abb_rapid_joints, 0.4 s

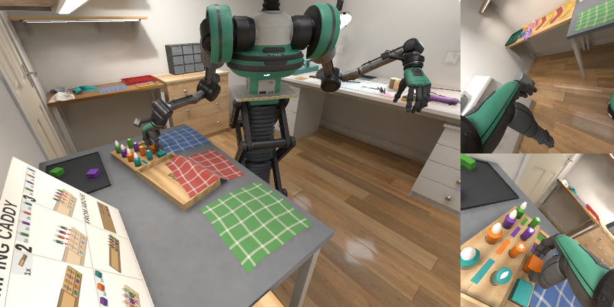R joints -36 0 45 125 -11 -103 97, 48 -524 41, -1 0 -100, -75 -66 1, 29, tips 15 24 124, 23 69 125, 6 68 126, -10 42 56, -22 42 51. L joints -26 28 65 121 75 -97 -41, 240 503 221, 0 0 -100, -94 34 0, 96, tips 15 12 123, 21 -106 124, 4 -106 125, -13 -107 122, -28 -104 102. Torso joints 331. Base. Camera 940 -320 512, -84 14 -52, 18 98 -2
T_ROB_R: MoveAbsJ [-35.8,0.0,44.8,125.2,-11.4,-102.6,97.3], vmax, fine, tool0;
T_ROB_R: g_MoveTo 28.9;
T_ROB_R: Set_thumb [15.2,24.4,124.4];
T_ROB_R: Set_index [23.2,68.6,125.0];
T_ROB_R: Set_middle [6.1,68.0,125.6];
T_ROB_R: Set_ring [-9.9,42.4,56.1];
T_ROB_R: Set_little [-21.5,41.6,51.3];
T_ROB_L: MoveAbsJ [-26.4,28.3,65.4,121.1,75.4,-97.2,-41.1], vmax, fine, tool0;
T_ROB_L: g_MoveTo 96.0;
T_ROB_L: Set_thumb [15.0,12.0,123.1];
T_ROB_L: Set_index [21.1,-105.7,124.2];
T_ROB_L: Set_middle [4.0,-106.2,125.3];
T_ROB_L: Set_ring [-12.5,-106.9,121.5];
T_ROB_L: Set_little [-28.1,-104.4,102.2];
Set_torso [331.0];
Set_base [0.0,0.0,0.0];

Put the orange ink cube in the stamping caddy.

T_ROB_R: MoveAbsJ [-36.9,1.1,44.1,125.0,-10.1,-102.7,98.9], vmax, fine, tool0;
T_ROB_R: g_MoveTo 14.4;
T_ROB_R: Set_thumb [16.1,42.3,119.7];
T_ROB_R: Set_index [22.4,60.3,123.1];
T_ROB_R: Set_middle [5.8,58.1,122.3];
T_ROB_R: Set_ring [-10.4,42.0,56.5];
T_ROB_R: Set_little [-21.1,41.6,51.3];
